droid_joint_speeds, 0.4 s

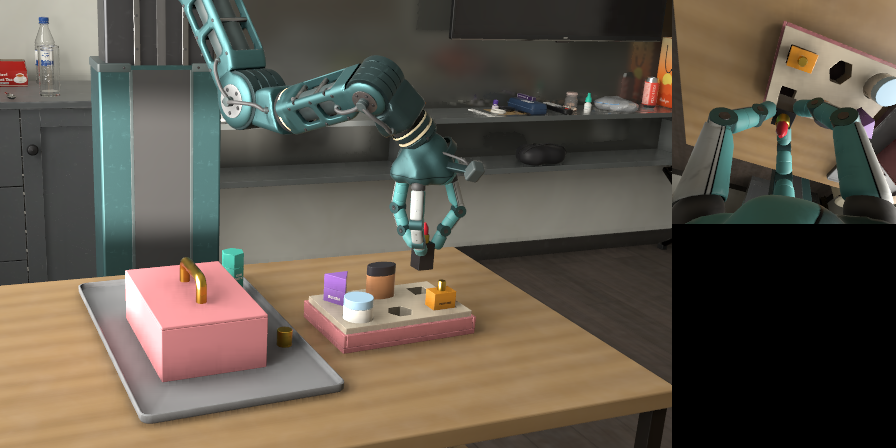R joints -23 29 81 36 -84 126, 516 261 112, 2 7 -100, -16 -98 -7, 24, tips 0 -19 152, 19 11 152, -18 11 152. Torso joints 687. Base. Camera 1623 -352 514, -88 38 -29, 38 92 5

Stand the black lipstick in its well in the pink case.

[0.00, -0.02, -0.16, 0.01, 0.15, -0.11, 0.94, 0.000, 0.000, 0.000, 0.000, 0.000, 0.000, 0.000, 0.000, 0.000, 0.000, 0.000, 0.000, 0.000]
